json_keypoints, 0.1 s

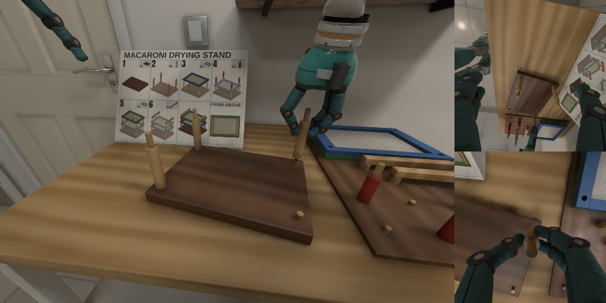R 541 -107 117, 25 3 -97, 14 -99 1, 12, tips 0 -15 146, 12 13 147, -12 14 147. L 455 324 252, 2 -24 -97, 100 10 0, 126, tips 0 75 145, 12 -74 147, -12 -74 147. Base. Head 7 29. Camera 198 11 242, 87 10 -48, 12 -99 0
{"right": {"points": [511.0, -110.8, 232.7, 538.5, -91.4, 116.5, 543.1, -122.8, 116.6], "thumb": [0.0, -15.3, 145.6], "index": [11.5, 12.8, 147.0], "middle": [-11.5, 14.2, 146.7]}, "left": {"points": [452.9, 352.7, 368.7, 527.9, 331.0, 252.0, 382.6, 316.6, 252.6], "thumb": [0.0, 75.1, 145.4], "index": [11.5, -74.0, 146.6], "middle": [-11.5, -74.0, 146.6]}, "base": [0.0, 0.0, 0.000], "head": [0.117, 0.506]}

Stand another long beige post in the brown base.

{"right": {"points": [512.9, -110.6, 226.7, 541.4, -97.0, 110.5, 544.2, -116.8, 110.6], "thumb": [0.0, -11.0, 144.5], "index": [11.5, 9.3, 145.9], "middle": [-11.5, 10.7, 145.7]}, "left": {"points": [452.7, 352.6, 368.9, 527.8, 330.8, 252.2, 382.4, 316.4, 252.8]}, "base": [-0.1, -0.1, 0.000], "head": [0.114, 0.504]}
